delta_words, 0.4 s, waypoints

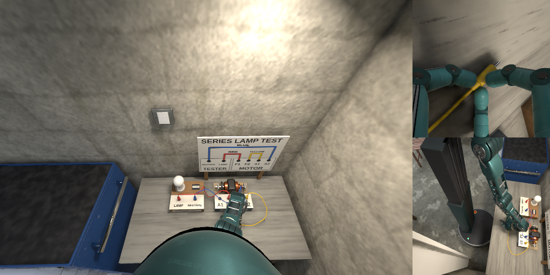R 50 947 195, -59 79 -15, -60 -31 74, 14, tips 0 -16 136, 13 7 137, -13 7 137. Base. Camera 955, 0 74 67, 100 0 0

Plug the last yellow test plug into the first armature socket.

R left 1 down 3 tipaway 0 close 14t500502499i498500500m503499499
